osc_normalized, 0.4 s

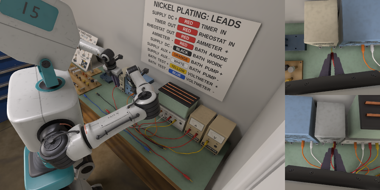R 537 59 98, 36 7 -93, 19 -98 0, 11. L 459 307 84, 25 10 -96, 41 -91 1, 11. Base. Camera 99 -598 778, 42 66 -63, 87 -49 7

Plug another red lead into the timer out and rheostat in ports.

[-0.057, 0.165, -0.143, -0.004, 0.003, 0.161, 1.00, -0.011, 0.045, -0.059, 0.011, 0.020, -0.152, 1.00, 0.000, 0.000, 0.000]
